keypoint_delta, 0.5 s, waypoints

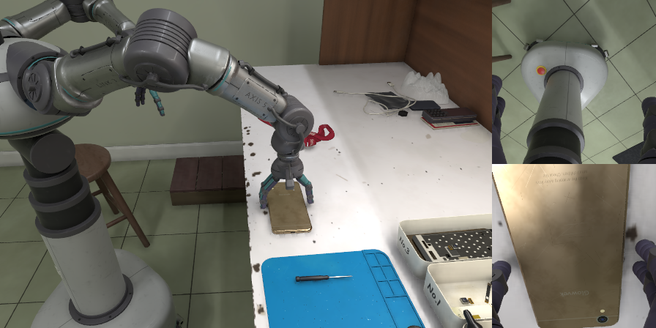R 62 441 531, -1 100 0, -100 -1 -5, 78, tips 0 -47 96, 8 43 97, -8 43 97. L -264 406 885, 0 100 0, 73 0 -68, 83, tips 0 50 96, 8 -49 97, -8 -49 97. Camera 1208, -2 56 83, 100 3 0

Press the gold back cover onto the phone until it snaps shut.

R474422504505500499495500500t500496499i500507500m500507500 L500500500
